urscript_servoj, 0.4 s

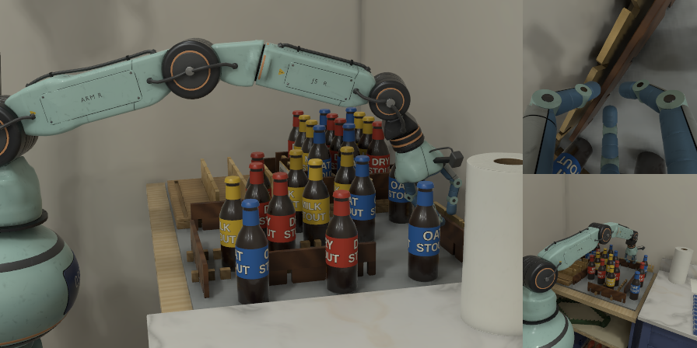R joints 12 64 38 8 50 165, 786 -147 84, 42 0 -91, -91 0 -42, 25, tips 0 -21 147, 17 10 146, -18 10 146. Torso joints 317. Base. Camera 226 -1387 511, 17 95 -25, 98 -18 -3
servoj([0.2111, 1.1105, 0.6612, 0.1329, 0.8682, 2.8759])
rq_move(211)
set_thumb([0.000, -0.021, 0.147])
set_index([0.017, 0.010, 0.146])
set_middle([-0.018, 0.010, 0.146])
set_torso([0.317])
set_base([0.000, 0.000, 0.0000])

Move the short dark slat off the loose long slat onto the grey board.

servoj([0.2099, 1.1499, 0.6131, 0.1313, 0.8758, 2.8788])
rq_move(208)
set_index([0.018, 0.010, 0.146])
set_middle([-0.018, 0.011, 0.146])
